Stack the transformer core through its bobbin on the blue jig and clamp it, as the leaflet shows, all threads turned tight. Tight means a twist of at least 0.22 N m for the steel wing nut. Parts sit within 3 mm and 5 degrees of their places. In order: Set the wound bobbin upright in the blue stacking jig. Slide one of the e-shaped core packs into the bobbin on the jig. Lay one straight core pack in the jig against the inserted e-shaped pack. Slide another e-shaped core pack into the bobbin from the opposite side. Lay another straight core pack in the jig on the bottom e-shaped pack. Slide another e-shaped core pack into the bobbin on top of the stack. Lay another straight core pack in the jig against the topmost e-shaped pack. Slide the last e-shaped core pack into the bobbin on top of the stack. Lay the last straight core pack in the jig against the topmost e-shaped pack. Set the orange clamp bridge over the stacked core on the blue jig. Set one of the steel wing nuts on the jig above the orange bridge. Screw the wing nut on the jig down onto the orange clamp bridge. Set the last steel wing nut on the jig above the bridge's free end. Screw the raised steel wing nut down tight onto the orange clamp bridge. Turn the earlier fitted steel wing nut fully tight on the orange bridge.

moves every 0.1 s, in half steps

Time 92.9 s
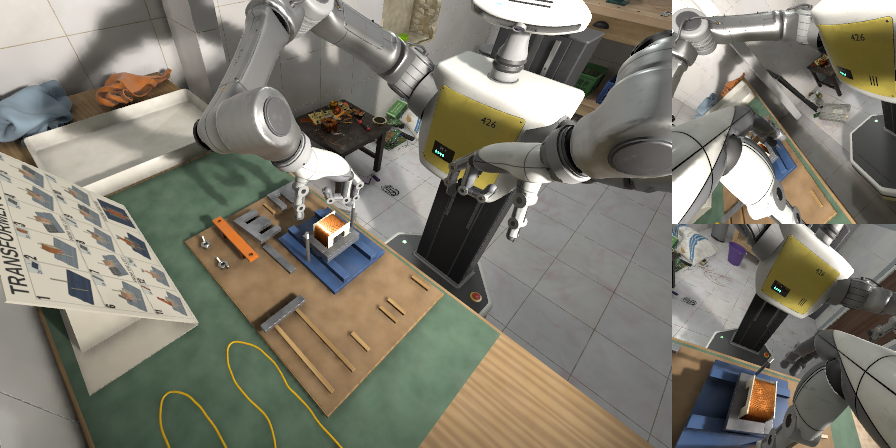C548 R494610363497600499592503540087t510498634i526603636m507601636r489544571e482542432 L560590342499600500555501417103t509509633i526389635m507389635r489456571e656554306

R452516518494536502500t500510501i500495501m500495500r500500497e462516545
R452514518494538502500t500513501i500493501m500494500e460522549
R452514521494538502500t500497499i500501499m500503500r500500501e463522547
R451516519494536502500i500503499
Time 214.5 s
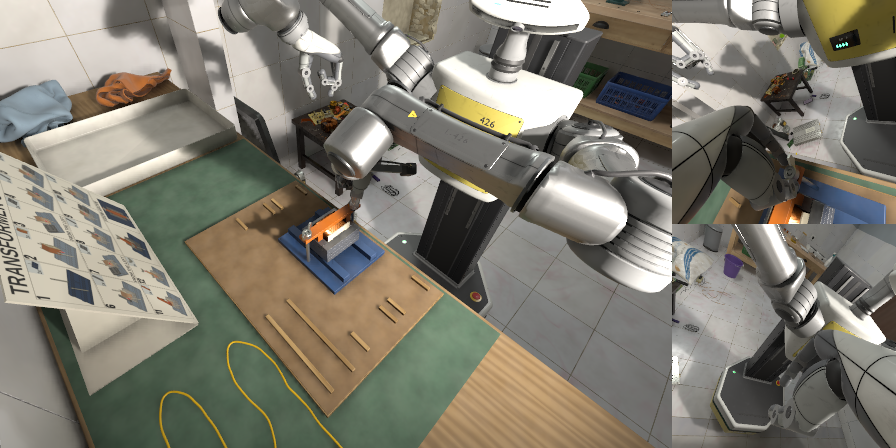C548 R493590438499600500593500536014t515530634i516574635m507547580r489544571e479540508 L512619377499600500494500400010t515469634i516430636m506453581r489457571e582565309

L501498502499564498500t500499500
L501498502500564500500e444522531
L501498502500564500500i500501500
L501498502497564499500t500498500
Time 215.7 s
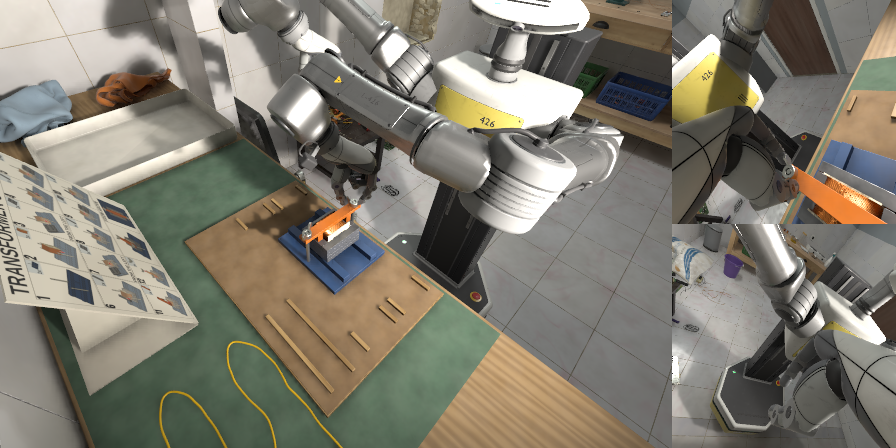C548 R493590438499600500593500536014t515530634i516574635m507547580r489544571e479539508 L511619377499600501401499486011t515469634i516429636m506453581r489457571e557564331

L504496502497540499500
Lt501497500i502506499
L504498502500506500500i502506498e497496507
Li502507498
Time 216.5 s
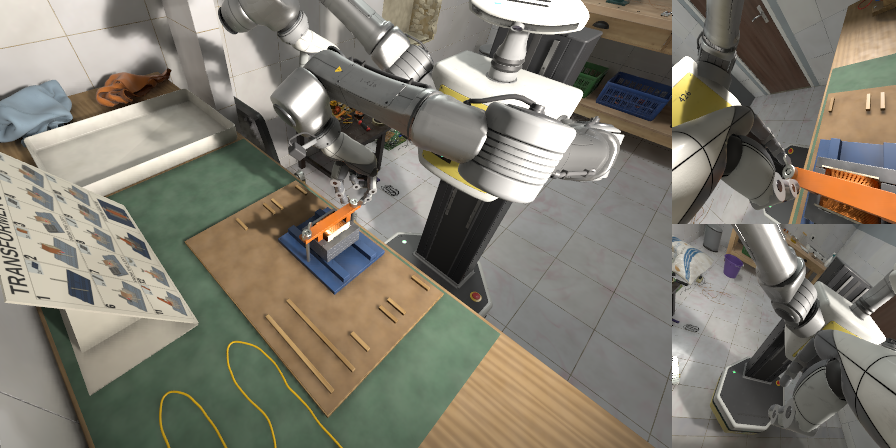C548 R493590438499600500593500536014t515530634i516574635m507547580r489544571e479539508 L511619377500600500400500507011t515469634i516429635m506453581r489457571e556557336

L504498502500542500500i502505499e499462532
L503496501500540500500t501493498i501507498m500500498r500500499
L504496500500528500500t502488497i502512497m501500496r500500497
Lt502484495i503517495
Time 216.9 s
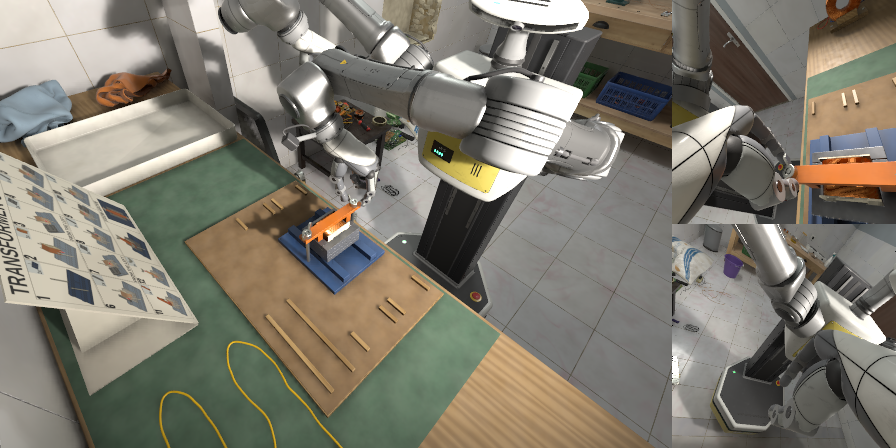C548 R492590438500600500593500536014t515530634i516574635m507547580r489544571e479539508 L511619377500600500405500530011t516468634i516428636m506453579r489456570e556552340

Lt501484495i503518495m501500497r500500497
Lt501484495i503517495m500500497r500500497
Lt501485496i503516495
L506496501498498501500t500491498i502510497m500500499r500500499
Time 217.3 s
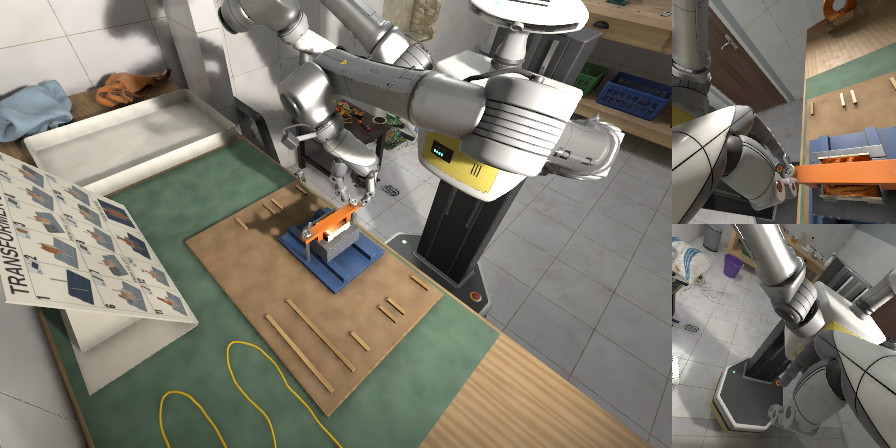C548 R492590438499600500593500536014t515530634i516574635m507547580r489544571e479539508 L511619377500600500405500531010t516467634i516429635m507453575r489456566e556552340

L506496501498492501500t499503499i501499499m500500502r500500503
L504494500501486502500t498511500i500491500m500501504r500500505
L504488500501480502500t498513500i500489500m500501504r500500505e503494501
L504460500500480500500t498512501i500490501m500500502e509478506
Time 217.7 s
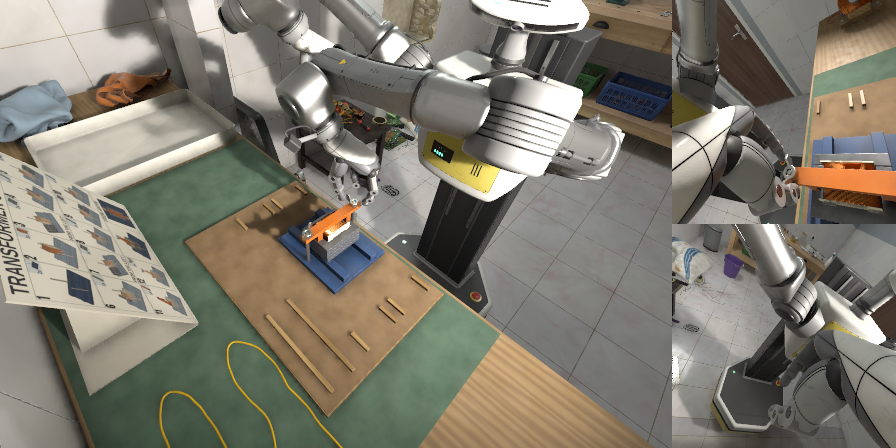C548 R493590438499600500593500536014t515530634i516574635m507547580r489544571e479539508 L511618377499600500402499520022t514476634i516422635m507454579r489457570e557551339

L508436497500482500500t499505500i500496500m500499502e514468508
L524428478t500501500i500501500e533466489
L544436453t500499500e550470466
L558450435t500499500i500501500e559476451
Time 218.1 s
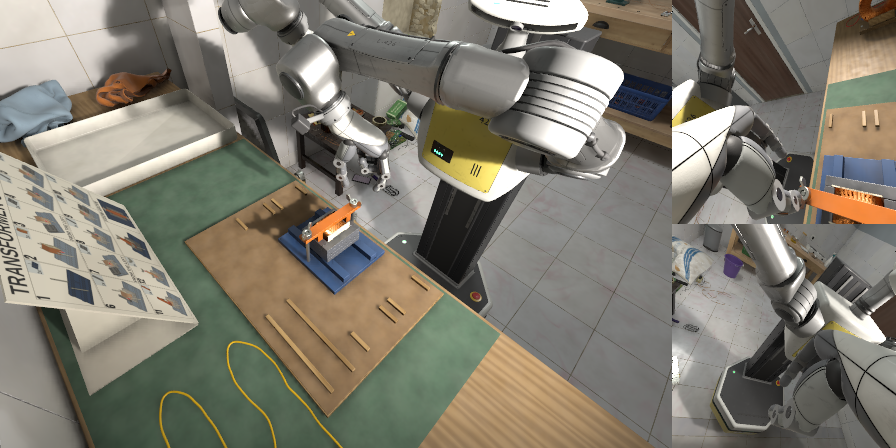C548 R492590438500600500593500536014t515530634i516574635m507547580r489544571e479540508 L516605373499600500401499512029t513481634i516419635m507453580r489457571e564544337

L562462433t500499500e561482450
L554474440e555484460
L546478452e548482475
L535484466e535484485
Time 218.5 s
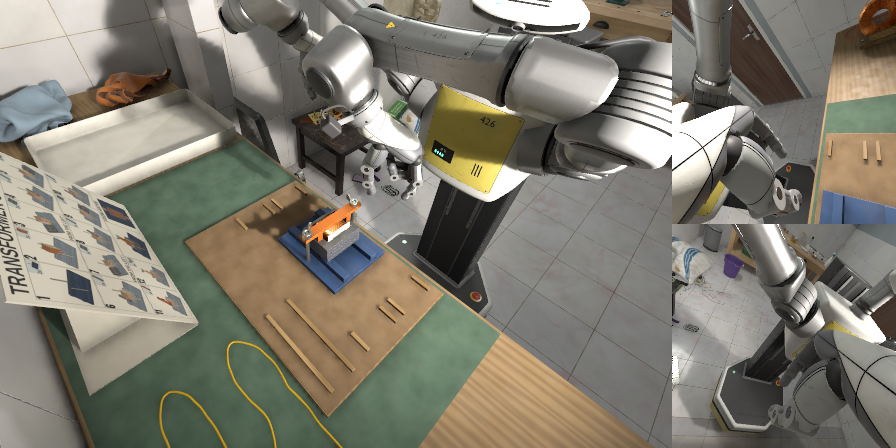C548 R493590438499600500593500536014t515530634i516574635m507547580r489544571e479540508 L527599360498600500401498512028t514480634i516419635m507453580r489457572e577539328

L526488477e523488492
L515494486
hold
hold
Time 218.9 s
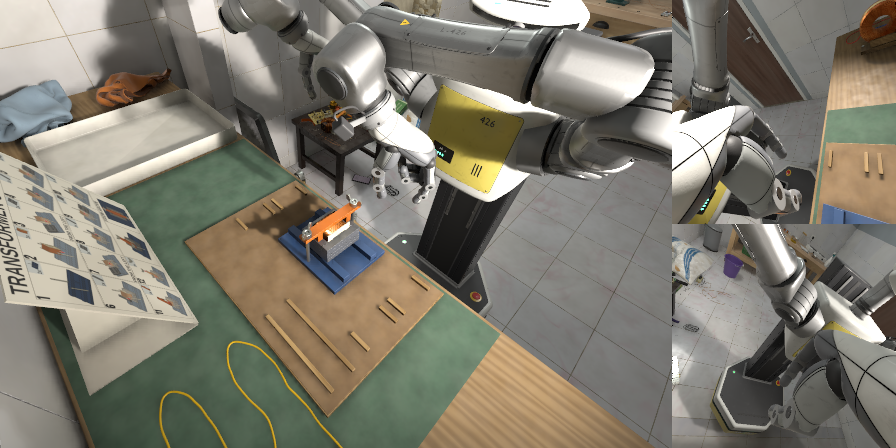C548 R493590438499600500593500536014t515530634i516574635m507547580r489544571e479540508 L530598357499600500401499512028t514480634i516419635m507453580r489457572e581537327

hold
hold
hold
hold
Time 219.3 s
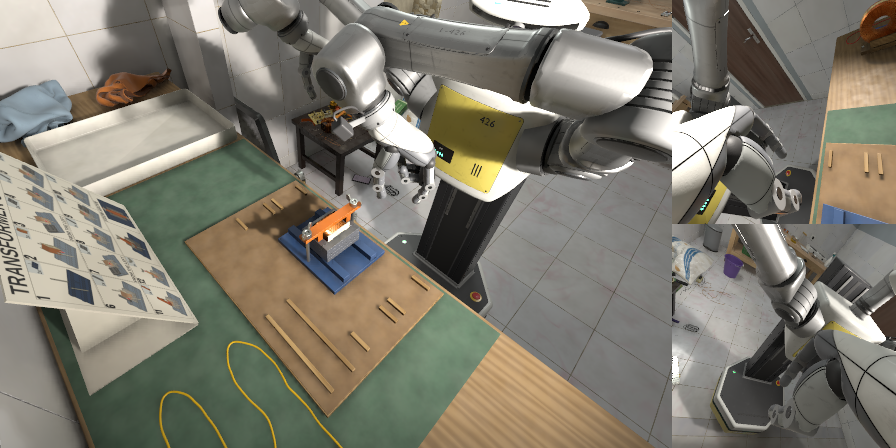C548 R493590438499600500593500536014t515530634i516574635m507547580r489544571e479540508 L530598357499600500401499512028t514480634i516419635m507453580r489457572e581537327

hold
hold
hold
hold
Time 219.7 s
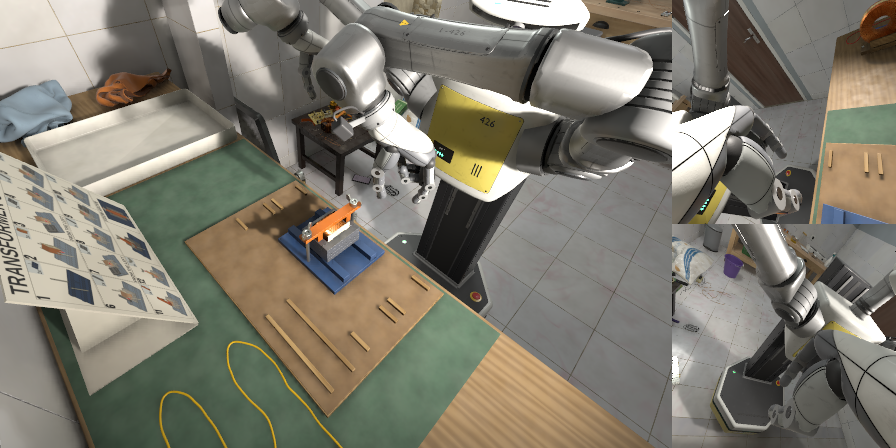C548 R493590438499600500593500536014t515530634i516574635m507547580r489544571e479540508 L530598357499600500401499512028t514480634i516419635m507453580r489457572e581537327

done
